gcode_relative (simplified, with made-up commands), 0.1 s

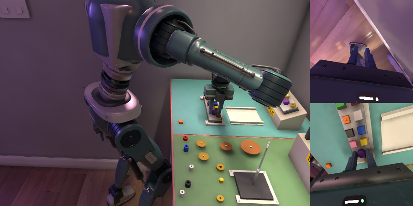R 310 -235 841, 0 0 -100, 82 -58 0, 26. L -7 320 404, -3 -1 -100, 100 1 -3, 21. Base. Camera -357 -784 1454, 45 69 -57, 84 -54 1

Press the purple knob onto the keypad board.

T1 G91 G1 X0.0 Y0.0 Z0.0 A0.0 B0.0 C0.0 S36.7
